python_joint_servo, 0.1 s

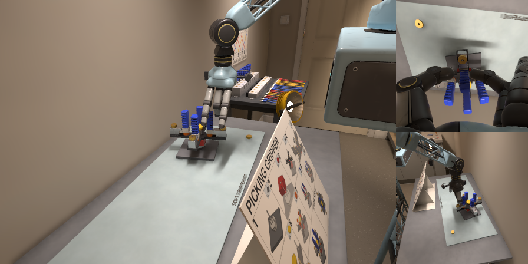R joints 79 70 58 123 -89 52 -60, 509 -271 176, 1 0 -100, -14 99 0, 29, tips 0 -27 157, 30 117 164, 0 25 160, -30 119 162. Torso joints 697. Camera 173 515 505, 44 -79 -43, -88 -47 -4
arm.servo_j([1.378, 1.214, 1.017, 2.145, -1.550, 0.915, -1.047])
arm.gripper.move(0.029)
arm.move_thumb(0.000, -0.027, 0.157)
arm.move_index(0.030, 0.117, 0.164)
arm.move_middle(0.000, 0.025, 0.160)
arm.move_ring(-0.030, 0.119, 0.162)
torso.move(0.697)

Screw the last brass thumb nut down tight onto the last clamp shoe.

arm.servo_j([1.429, 1.164, 1.059, 2.146, -1.464, 0.932, -0.948])
arm.gripper.move(0.036)
arm.move_thumb(0.000, -0.031, 0.158)
arm.move_index(0.030, 0.123, 0.159)
arm.move_middle(0.000, 0.028, 0.160)
arm.move_ring(-0.030, 0.124, 0.158)
